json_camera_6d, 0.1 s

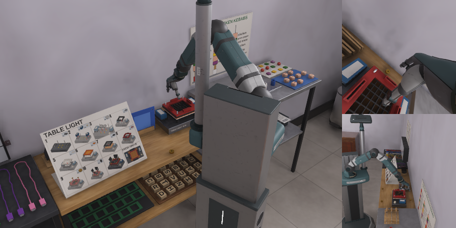R 13 -116 1808, 10 85 52, -54 -39 75, 69, tips 15 -11 123, 16 104 124, 6 43 79. Base. Camera 1033, -3 -84 -54
{"arm": {"position": [0.013, -0.116, 1.808], "rotation": [-0.838, 0.352, -0.418, -0.538, -0.395, 0.745], "gripper": 0.069, "thumb": [0.015, -0.011, 0.123], "index": [0.016, 0.104, 0.124], "middle": [0.006, 0.043, 0.079]}, "base": [0.000, 0.000, 0.000]}

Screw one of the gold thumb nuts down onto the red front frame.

{"arm": {"position": [0.013, -0.116, 1.808], "rotation": [-0.838, 0.353, -0.416, -0.536, -0.395, 0.746], "gripper": 0.071, "thumb": [0.015, -0.012, 0.123], "index": [0.016, 0.106, 0.124], "middle": [0.006, 0.044, 0.075]}, "base": [0.000, 0.000, 0.000]}
